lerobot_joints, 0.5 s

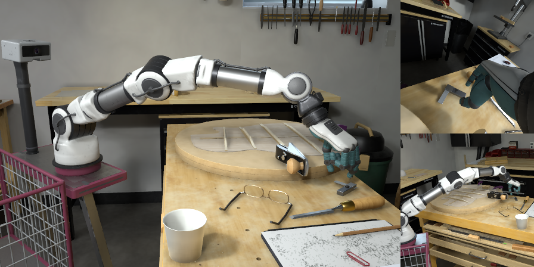R joints 85 61 30 41 137 -48 -136, 503 -958 62, 18 -3 -98, -15 -99 0, 21, tips 15 22 124, 15 72 126, 6 44 75, -10 40 66. Camera -362 -1226 394, 73 62 -27, 65 -76 0
{"j1.pos": 84.7, "j2.pos": 60.9, "j3.pos": 30.2, "j4.pos": 40.5, "j5.pos": 137.5, "j6.pos": -47.6, "j7.pos": -135.8, "grip.pos": 22, "thumb_x.pos": 14.7, "thumb_y.pos": 22.0, "thumb_z.pos": 124.3, "index_x.pos": 15.4, "index_y.pos": 71.7, "index_z.pos": 125.8, "middle_x.pos": 6.5, "middle_y.pos": 43.8, "middle_z.pos": 74.5, "ring_x.pos": -10.1, "ring_y.pos": 39.9, "ring_z.pos": 65.9}

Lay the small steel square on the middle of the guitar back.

{"j1.pos": 91.0, "j2.pos": 61.6, "j3.pos": 37.9, "j4.pos": 44.9, "j5.pos": 139.1, "j6.pos": -38.6, "j7.pos": -133.8, "grip.pos": 21, "thumb_x.pos": 14.8, "thumb_y.pos": 21.9, "thumb_z.pos": 124.3, "index_x.pos": 15.3, "index_y.pos": 71.8, "index_z.pos": 125.8, "middle_x.pos": 6.5, "middle_y.pos": 43.9, "middle_z.pos": 74.5, "ring_x.pos": -10.1, "ring_y.pos": 39.9, "ring_z.pos": 66.0}
